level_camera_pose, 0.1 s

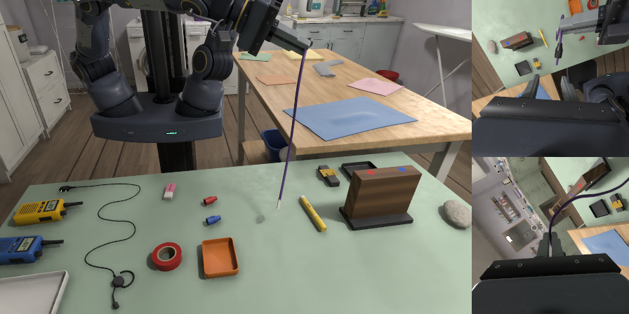R 132 122 618, 91 41 -11, -32 83 45, 5. L 189 59 721, -6 98 -17, -96 -1 26, 44. Camera 1326, 0 53 85, 100 0 0
R533531404591541489468583545005 L547515430494598483404499526044

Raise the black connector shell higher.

R530532393593532484478587544000 L552515430494598483404499526044
